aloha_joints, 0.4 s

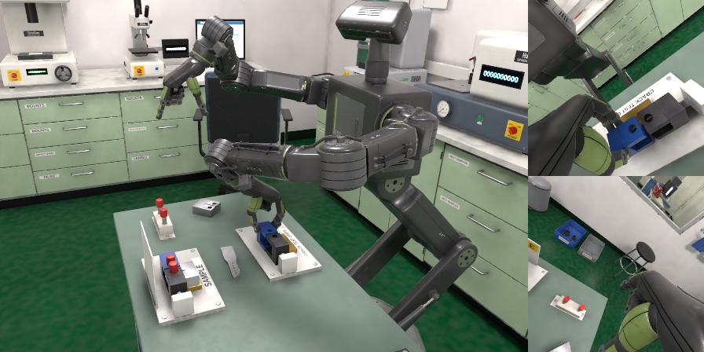R joints 99 17 -62 82 -120 103 -126, 561 -53 308, 0 0 -100, 100 0 0, 72, tips 15 -12 123, 15 105 124, 6 43 75, -10 40 66, -21 39 60. L joints 92 31 -100 87 124 -101 -120, 399 152 58, 0 1 -100, 100 6 0, 28, tips 15 -25 124, 24 -68 125, 6 -68 125, -10 -43 56, -22 -42 51. Torso joints 335. Base. Camera 729 1055 611, -31 -86 -40, -94 33 2
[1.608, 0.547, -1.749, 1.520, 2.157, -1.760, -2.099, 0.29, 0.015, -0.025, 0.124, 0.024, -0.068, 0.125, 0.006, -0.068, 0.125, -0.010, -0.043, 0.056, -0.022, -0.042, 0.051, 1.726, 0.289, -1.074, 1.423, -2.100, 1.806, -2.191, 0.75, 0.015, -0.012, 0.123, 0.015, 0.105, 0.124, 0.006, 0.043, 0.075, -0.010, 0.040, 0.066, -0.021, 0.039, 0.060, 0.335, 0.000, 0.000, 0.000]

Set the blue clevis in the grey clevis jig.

[1.608, 0.548, -1.749, 1.521, 2.156, -1.760, -2.099, 0.43, 0.015, -0.016, 0.124, 0.024, -0.076, 0.125, 0.007, -0.076, 0.125, -0.010, -0.043, 0.057, -0.021, -0.042, 0.051, 1.726, 0.289, -1.074, 1.422, -2.100, 1.806, -2.192, 0.75, 0.015, -0.012, 0.123, 0.015, 0.106, 0.124, 0.006, 0.044, 0.075, -0.010, 0.040, 0.066, -0.021, 0.039, 0.060, 0.335, 0.000, 0.000, 0.000]
